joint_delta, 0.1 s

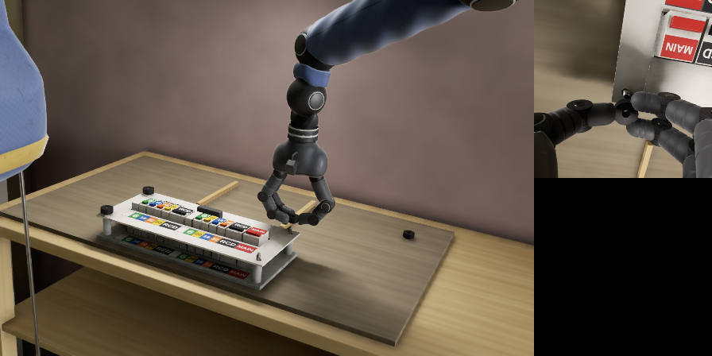R joints 93 64 -118 116 -67 -10 49, 600 -427 88, 0 0 -100, -2 100 0, 12, tips 0 -19 158, 15 17 160, -15 15 159. Torso joints 868. Base. Camera -532 -772 598, 89 32 -33, 37 -93 8

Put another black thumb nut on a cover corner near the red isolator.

R500505500507499496502488t500510495i500490496m500493497 B500500500
